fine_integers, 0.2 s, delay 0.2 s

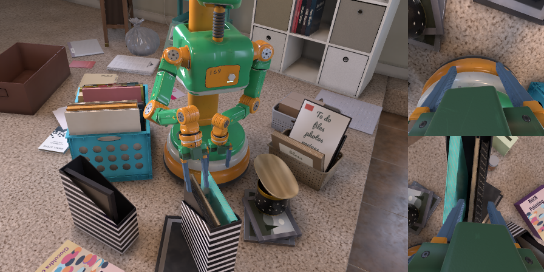R 495 -201 375, 41 4 -91, 10 -100 0, 47. L 226 -31 184, 0 0 -100, 0 -100 0, 80. Camera 1236 -441 1159, -76 26 -60, 29 95 4
49493,-20054,37490,-30462,-1490,-6531,4728,22571,-3138,18389,-31395,-1,20,8000

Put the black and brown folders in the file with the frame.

51335,-19959,33215,-30443,-1503,-6605,4728,22566,-3132,18349,-31404,-1,9,8000
